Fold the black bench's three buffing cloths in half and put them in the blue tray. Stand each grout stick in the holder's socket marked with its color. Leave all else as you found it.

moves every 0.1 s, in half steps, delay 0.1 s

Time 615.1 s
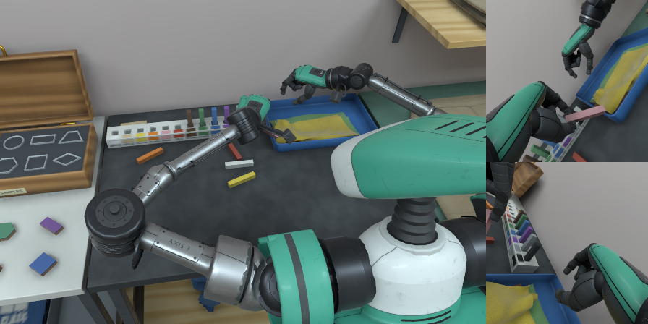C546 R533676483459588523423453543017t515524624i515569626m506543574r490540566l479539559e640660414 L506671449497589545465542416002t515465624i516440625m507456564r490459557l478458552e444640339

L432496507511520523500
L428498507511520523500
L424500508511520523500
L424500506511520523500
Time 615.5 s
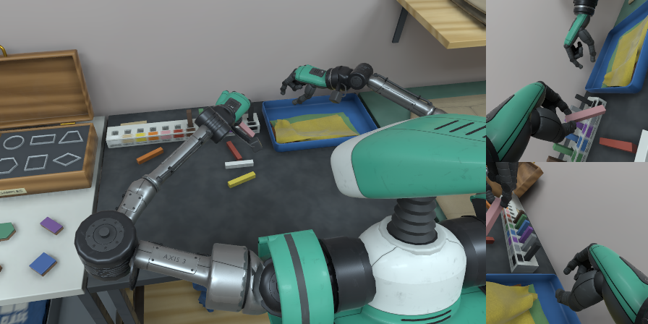C546 R533676483459588523423453543017t515524624i515569626m506543574r490540566l479539559e640660414 L492670450490584553448541425002t515465624i516440625m507456564r490459557l478458552e442643334

L422500506513520523500
L422498506513520523500
L422498506511520523500
L424500508511520523500
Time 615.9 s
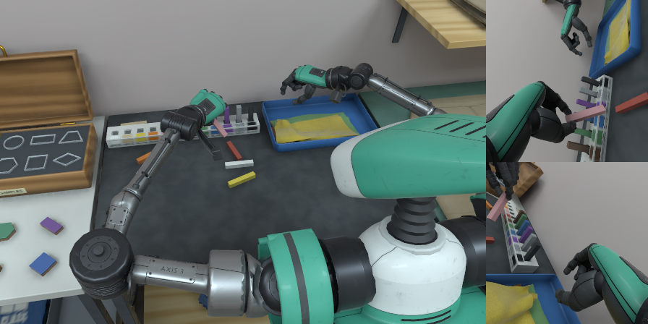C546 R533675483459588523423453543017t515524624i515569626m506543574r490540566l479539559e640660414 L473670452485576563429536439002t515465624i516440625m507456564r490459557l478458552e441648327

L426500508511522523500
L428500507511520523500
L433500509511520523500
L437500510511518523500
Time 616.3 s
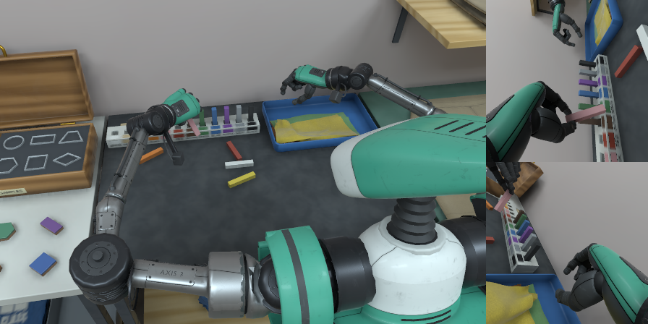C546 R533676483459588523423453543017t515524624i515569626m506543574r490540566l479539559e640660414 L459670454484570570417529452002t515465624i516440625m507456564r490459557l478458552e441649327

L441498512511518521500e500494518
L449500513511518521500e501490520
L457500514511518521500
L472504518509516519500
